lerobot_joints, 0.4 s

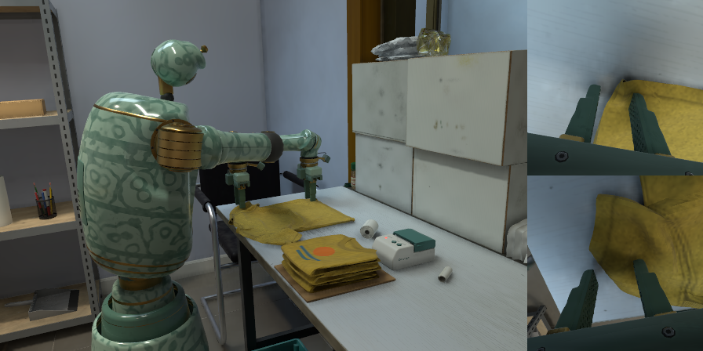R joints 96 -22 -98 74 113 -99 127, 384 191 773, 0 2 -100, 0 -100 -2, 38. L joints 85 17 -69 61 103 -114 78, 644 142 768, 0 1 -100, 0 -100 -1, 31. Torso joints 194. Base. Camera -53 -1219 1228, 34 91 -24, 93 -37 -6
{"right_j1.pos": 95.8, "right_j2.pos": -21.8, "right_j3.pos": -98.4, "right_j4.pos": 73.9, "right_j5.pos": 112.9, "right_j6.pos": -98.6, "right_j7.pos": 127.1, "right_grip.pos": 35, "left_j1.pos": 85.0, "left_j2.pos": 16.9, "left_j3.pos": -69.1, "left_j4.pos": 61.4, "left_j5.pos": 103.0, "left_j6.pos": -113.8, "left_j7.pos": 77.6, "left_grip.pos": 28, "t1.pos": 193.7, "forward.pos": 0.0, "left.pos": 0.0, "turn_left.pos": 0.0}

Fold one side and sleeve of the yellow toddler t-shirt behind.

{"right_j1.pos": 95.3, "right_j2.pos": -21.9, "right_j3.pos": -98.7, "right_j4.pos": 73.6, "right_j5.pos": 112.3, "right_j6.pos": -98.2, "right_j7.pos": 126.8, "right_grip.pos": 35, "left_j1.pos": 84.8, "left_j2.pos": 16.6, "left_j3.pos": -69.1, "left_j4.pos": 60.9, "left_j5.pos": 102.6, "left_j6.pos": -113.4, "left_j7.pos": 77.2, "left_grip.pos": 28, "t1.pos": 193.8, "forward.pos": 0.0, "left.pos": 0.0, "turn_left.pos": 0.0}
